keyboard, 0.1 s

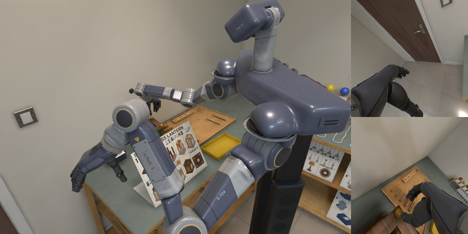R -182 718 1343, 0 100 0, 50 0 87, 38, tips 15 20 124, 23 73 125, 6 73 125, -10 41 62, -22 39 57. L -226 458 466, 0 100 0, 100 0 6, 96, tips 15 12 123, 21 -106 124, 4 -106 125, -13 -107 122, -28 -104 102. Base. Camera 963, -2 49 87, 100 4 0

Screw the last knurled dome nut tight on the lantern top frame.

R> d12 r8 w13 z2 little 0 -1 1
